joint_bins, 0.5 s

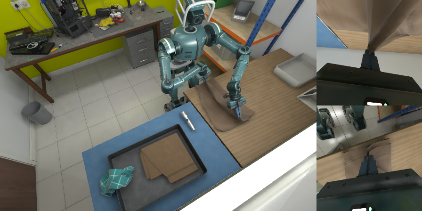R joints 81 27 -88 129 78 -71 103, 291 25 76, -1 39 -92, 1 92 39, 4. L joints 92 7 -101 64 57 -60 61, 686 11 111, 69 -1 -73, 12 99 9, 3. Torso joints 320. Base. Camera 903 -668 1021, -50 21 -84, 44 90 -4

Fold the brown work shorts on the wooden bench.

110 155 120 139 108 149 113 0 112 109 116 109 108 144 148 1 128 128 128 128
